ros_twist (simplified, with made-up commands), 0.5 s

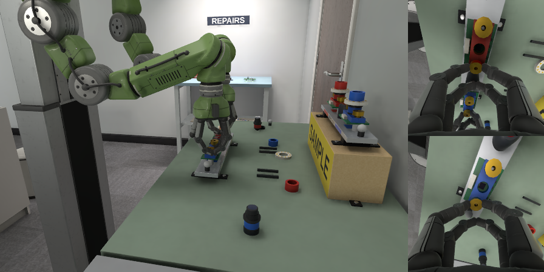R 447 -131 82, 0 -1 -100, 91 42 0, 16, tips 18 -16 145, 18 16 146, -18 5 141, -18 -4 142. L 443 36 84, 1 -12 -99, 99 14 0, 16, tips 19 15 146, 18 -17 146, -18 -4 142, -18 5 142. Base. Camera 589 -827 366, -22 92 -33, 97 22 -2

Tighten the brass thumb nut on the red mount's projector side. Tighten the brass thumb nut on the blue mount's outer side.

right_twist: {linear: {x: -0.007, y: -0.002, z: 0.000}, angular: {x: 0.01, y: 0.00, z: -0.45}}
right_gripper: {position: 0.001}
right_thumb: {thumb_x: 0.000, thumb_y: 0.000, thumb_z: 0.000}
right_index: {index_x: 0.000, index_y: 0.000, index_z: 0.000}
right_middle: {middle_x: 0.000, middle_y: 0.000, middle_z: 0.000}
right_ring: {ring_x: 0.000, ring_y: 0.000, ring_z: 0.000}
left_twist: {linear: {x: -0.008, y: -0.001, z: 0.000}, angular: {x: 0.00, y: 0.00, z: -0.44}}
left_gripper: {position: 0.001}
left_thumb: {thumb_x: 0.000, thumb_y: 0.002, thumb_z: 0.000}
left_index: {index_x: 0.000, index_y: 0.000, index_z: 0.000}
left_middle: {middle_x: 0.000, middle_y: -0.002, middle_z: 0.002}
left_ring: {ring_x: 0.000, ring_y: 0.002, ring_z: 0.001}
cmd_vel: {linear: {x: 0.000, y: 0.000}, angular: {z: 0.000}}
